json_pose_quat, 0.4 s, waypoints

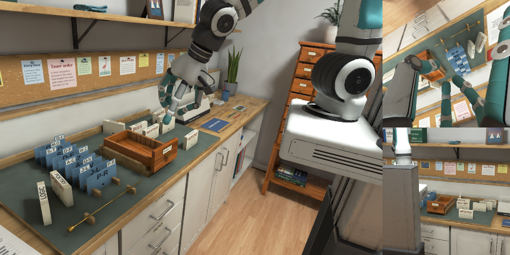R 468 186 1202, 40 1 -92, 92 4 40, 30, tips 0 -31 147, 113 -37 129, 12 15 147, -12 15 147, -113 -37 129. Base. Camera 180 763 1410, 33 -86 -39, -91 -40 10
{"arm": {"position": [0.468, 0.186, 1.202], "rotation": [0.144, 0.678, 0.706, 0.144], "gripper": 0.030, "thumb": [0.000, -0.031, 0.147], "index": [0.113, -0.037, 0.129], "middle": [0.012, 0.015, 0.147], "ring": [-0.012, 0.015, 0.147], "little": [-0.113, -0.037, 0.129]}, "base": [0.000, 0.000, 0.000]}

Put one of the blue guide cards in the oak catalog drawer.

{"arm": {"position": [0.469, 0.196, 1.205], "rotation": [0.147, 0.691, 0.692, 0.147], "gripper": 0.014, "thumb": [0.000, -0.021, 0.145], "middle": [0.007, 0.010, 0.145], "ring": [-0.007, 0.010, 0.145]}}
